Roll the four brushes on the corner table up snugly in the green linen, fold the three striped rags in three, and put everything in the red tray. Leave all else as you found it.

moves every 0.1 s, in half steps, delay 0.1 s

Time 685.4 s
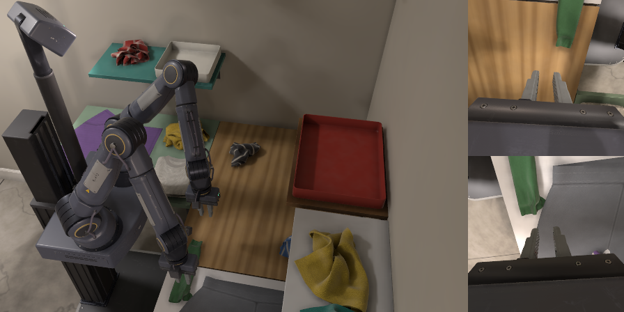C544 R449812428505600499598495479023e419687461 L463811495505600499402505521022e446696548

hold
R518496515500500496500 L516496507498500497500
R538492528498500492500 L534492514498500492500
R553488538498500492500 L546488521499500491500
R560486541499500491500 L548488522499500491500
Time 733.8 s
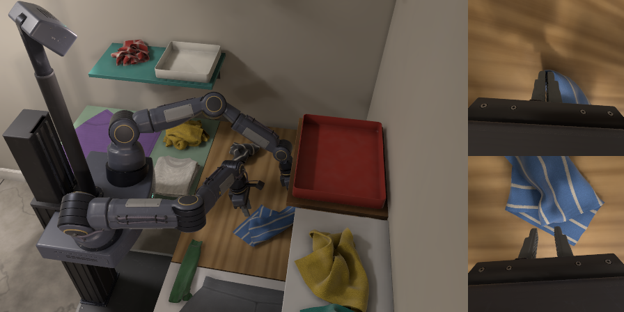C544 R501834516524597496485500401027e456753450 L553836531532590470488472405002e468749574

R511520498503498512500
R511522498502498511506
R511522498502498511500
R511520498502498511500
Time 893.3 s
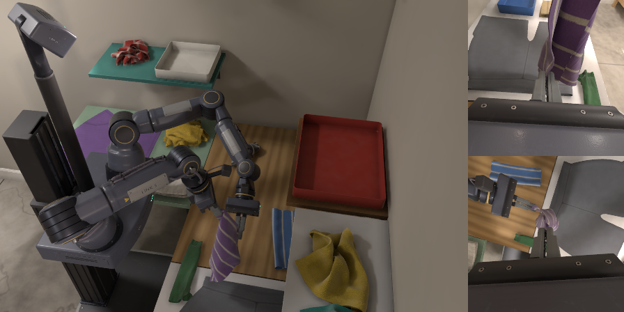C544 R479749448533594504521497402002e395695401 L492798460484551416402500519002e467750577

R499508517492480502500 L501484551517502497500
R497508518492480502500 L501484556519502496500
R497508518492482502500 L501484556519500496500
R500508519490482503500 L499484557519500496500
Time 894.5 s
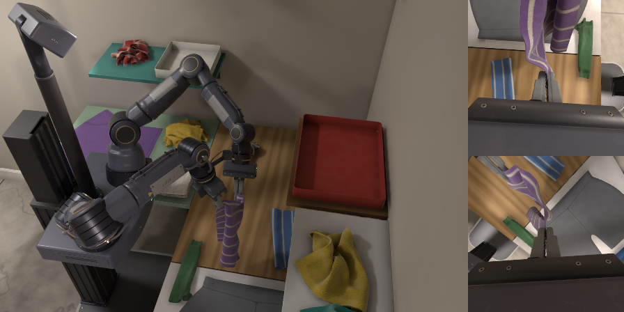C544 R479757461525597501563484424002e410701403 L492789494494582443402506519002e452718588

R490518530492478502500 L491486555519496489500
R491518531495478503500 L490484553519496489500
R491518531495476503500 L490484553521498488500
R491518531492476502500 L490486553521498488500
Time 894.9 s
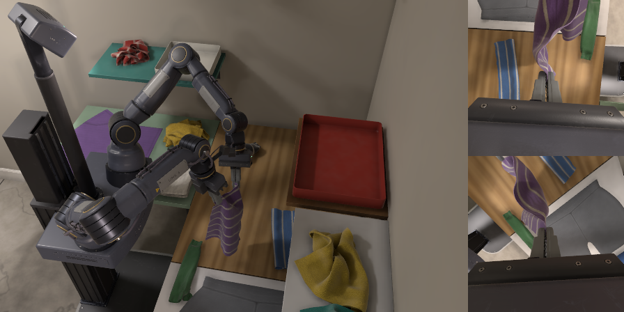C544 R477761468523597500575482436002e415703406 L490786506502589454402511518002e444708590

R489516532492478502500 L490486553519498489500
R490516534493478504500 L489486551517498490500
R492518533495480503500 L489488551516498492500
R492518533497482502500e533518515 L489488551517498497500
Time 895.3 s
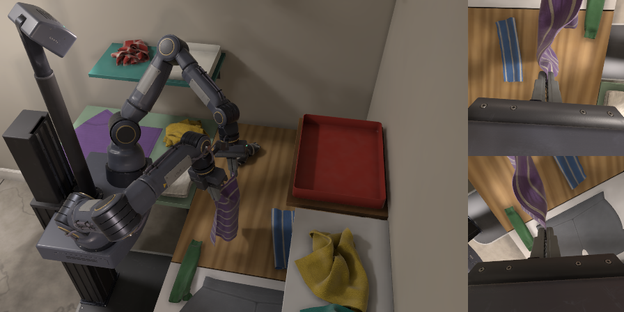C544 R475764475521598498585481450002e421704409 L488783517510594467403517518002e434699590

R492518537498484504500 L489488556516498500500
R493520539498484504500 L489488556513500499500
R493520539496484505500 L488488554513500499500
R491518536498484504500 L488488549515500498500
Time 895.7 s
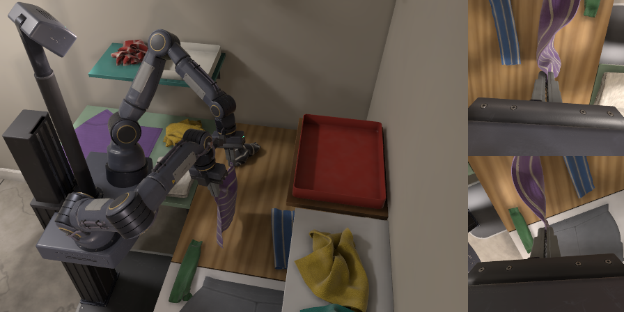C544 R474769483518598498591482462002e427708414 L486781529512597477403516519002e427694591

R492518533498484504500 L490490548515498498500
R492518533498482504500 L489490544515498498500
R493516530496482505500 L489490539516500500500
R493512523498486504500 L489492532514500501500
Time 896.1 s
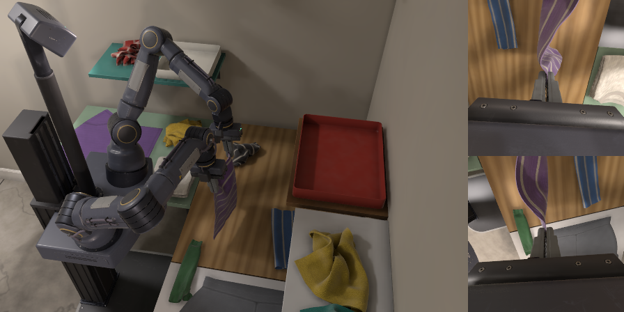C544 R473773490515599498595485474002e433710419 L484779539513598489403515520002e421690590

R493510516498492501500 L491492524509498499500
R492508514500496500500 L493492519506498499500
R491506512e510510508 L493494516
R494506509 L492496514502500499500
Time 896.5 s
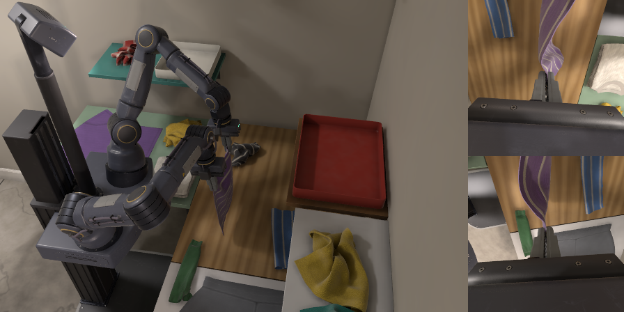C544 R472775494514599497597486479002e436711423 L483777544513599495403514520002e417688590

R495506508 L493496511503500498500
R495504508 L494494509
L496496505
hold
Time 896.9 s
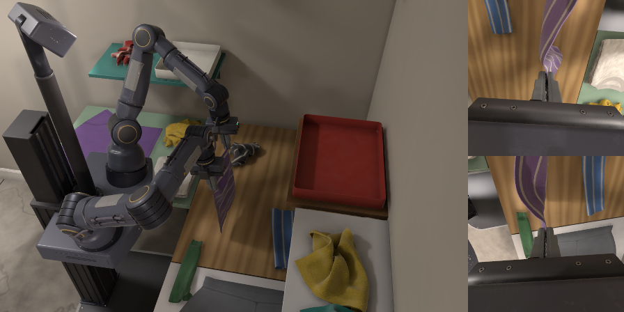C544 R471777496514599497597486479002e437713424 L482777547514599497403514520002e415687589

R497500499
hold
hold
hold
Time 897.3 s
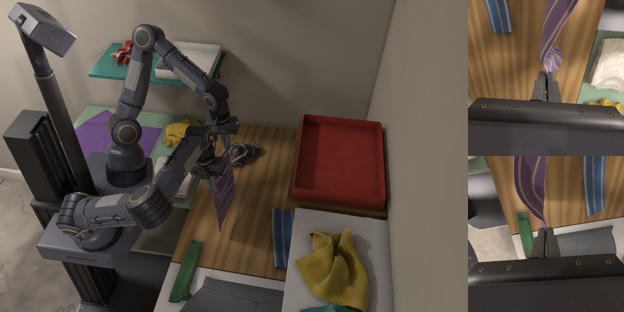C544 R471777496514599497597486479002e437713424 L482777547514599497403514520002e415687590

R498498497
L496498498
hold
hold
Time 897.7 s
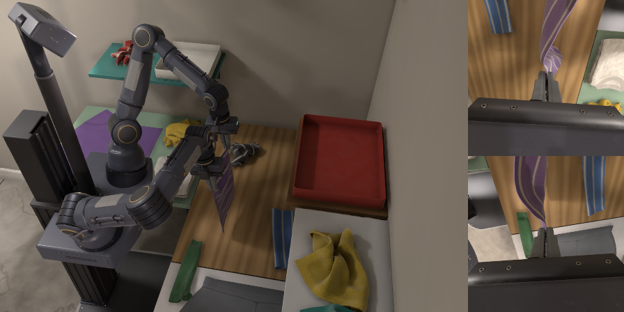C544 R471777496514599497597486479002e437713424 L482777547514599497403514520002e415687589

hold
hold
hold
hold
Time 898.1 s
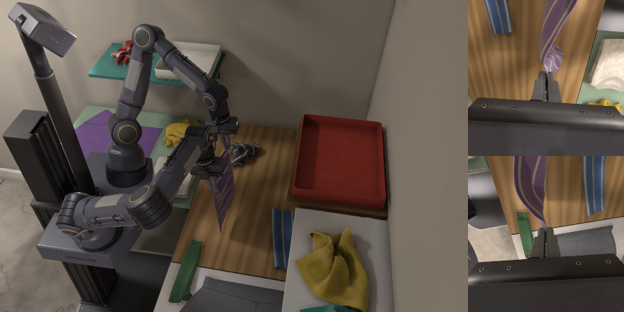C544 R471777496514599497597486479002e437713424 L482777547514599497403514520002e415687589

hold
hold
hold
hold
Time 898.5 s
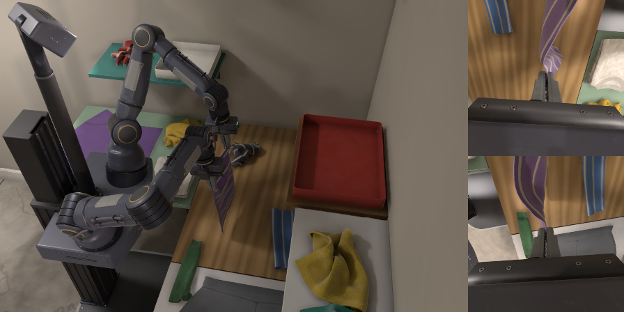C544 R471777496514599497597486479002e437713424 L482777547514599497403514520002e415687589

hold
hold
hold
hold
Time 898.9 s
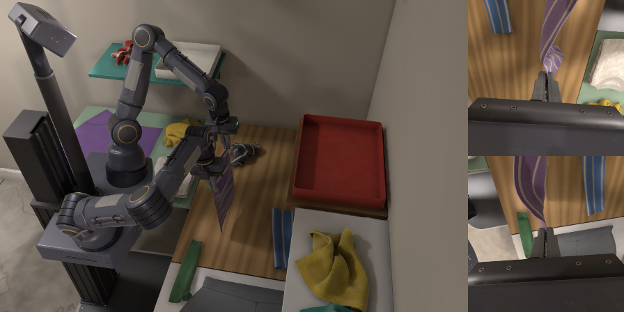C544 R471777496514599497597486479002e437713424 L482777547514599497403514520002e415687589

hold
hold
hold
hold
hold
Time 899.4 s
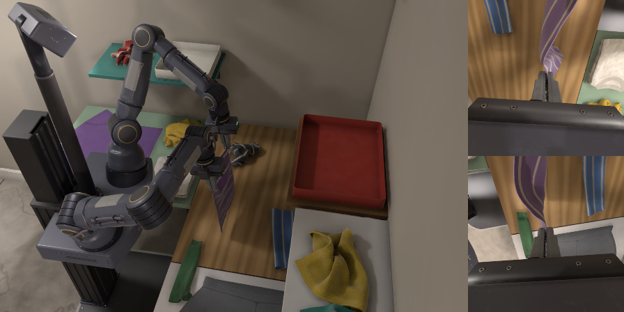C544 R471777496514599497597486479002e437713424 L482777547514599497403514520002e415687589

hold
hold
R497498495 L498500501
R496498493 L500498504
R495498491 L499498505
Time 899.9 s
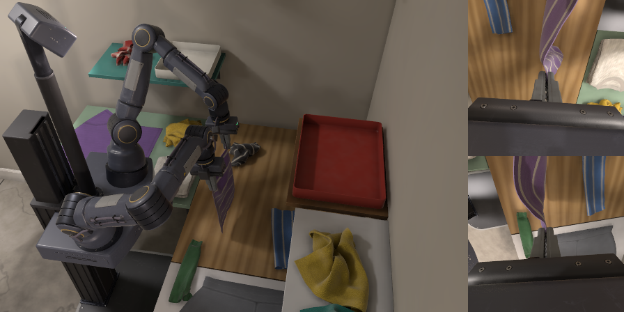C544 R471777495514599497597486479002e437713423 L482777547514599497403514520002e415687589

R495500491 L499498505
R497500490 L499500505
R498498492 L499498505
R498498492 L499498505
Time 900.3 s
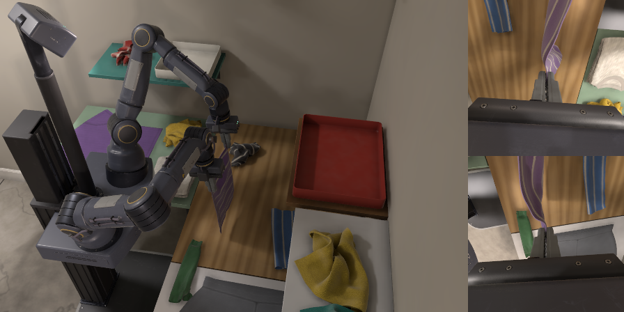C544 R471777494514599497597486479002e436712422 L482777548514599497403514520002e414687590

R496498493 L499498505
R497498495
L498498501
hold
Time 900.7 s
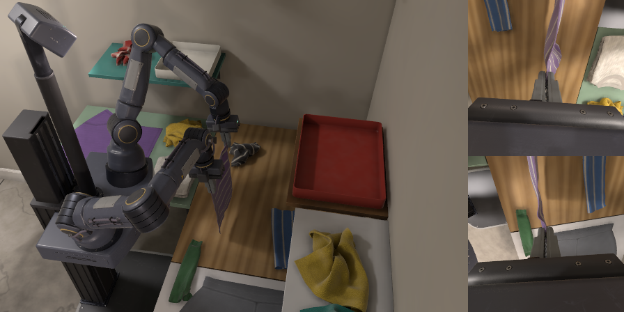C544 R471777493514599497597486479002e435712421 L482777549514599497403514520002e414687590

R497500499
hold
hold
hold
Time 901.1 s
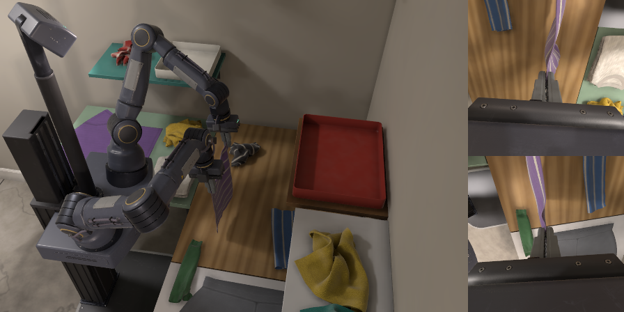C544 R470777493514599497597486479002e435712421 L483777549514599497403514520002e414687590

hold
hold
hold
hold
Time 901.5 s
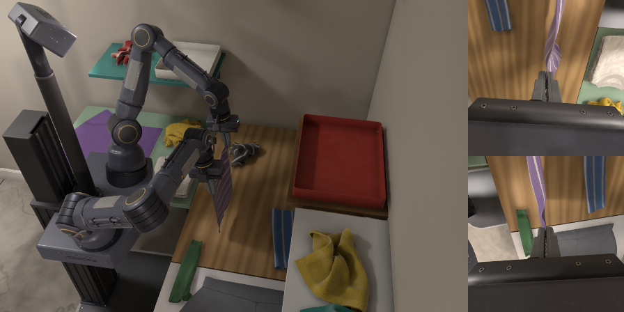C544 R470777493514599497597486479002e435712421 L483777549514599497403514520002e414687590

hold
hold
hold
hold
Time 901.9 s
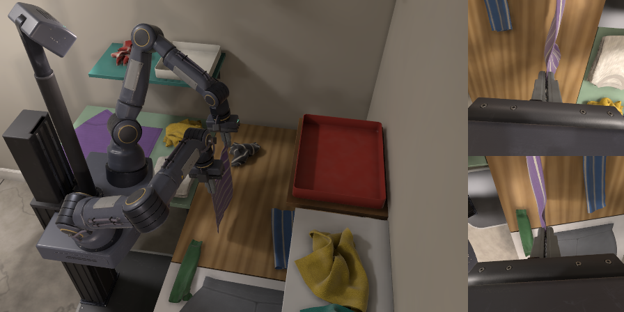C544 R470777493514599497597486479002e435712421 L483777549514599497403514520002e414687590

hold
R495506499 L496506500501500502500
R490514499499500503500 L491514501
R486518499500500504500 L488518503501500502500
R484520500 L486520504501500502500e508508509
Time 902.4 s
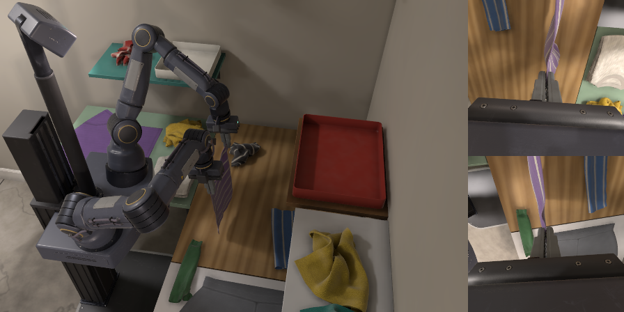C544 R470779493513599497597486479002e435712421 L482778549513599497403513520002e414687590

R488522500501500502500 L488522503500500504500
R493524500502500503500 L492524502
R499524498e512522497 L500522500
R507524496 L508522498
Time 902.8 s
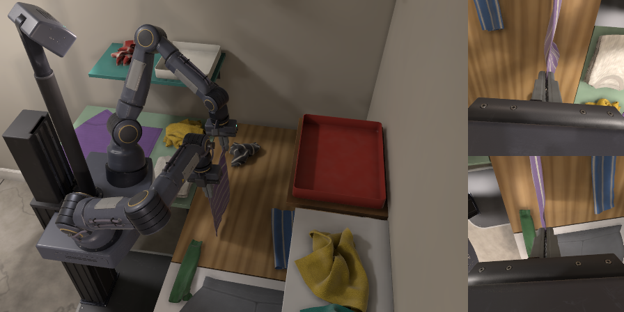C544 R468783493511599498597489479002e436714421 L480784550511599497403511520002e417689592

R517522494 L517522494
R525522494 L524522493
R528524492 L528524492
R528524492 L529524494
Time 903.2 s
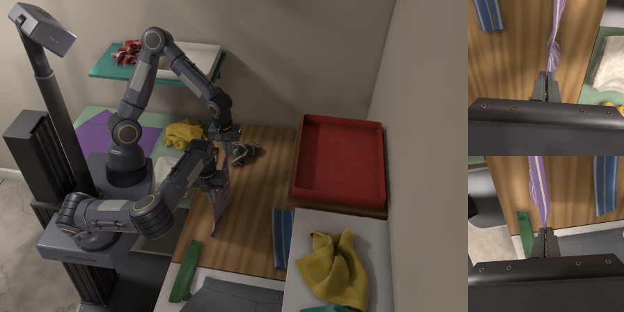C544 R471789492510599498597490479002e439718420 L484789549510599497403511521002e422692592

R528526492 L526526493
R526526493499500498500 L526526493
R528528492 L528528492
R531528493 L531528493
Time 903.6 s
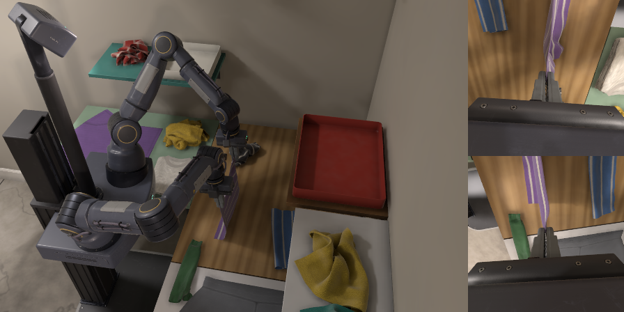C544 R478795491510599498597489479002e441722421 L490795548510599498403511520002e430697592

R531530493e515530502 L530528491
R530530491 L530530491
R530532491 L530530491
R530532491 L531532493
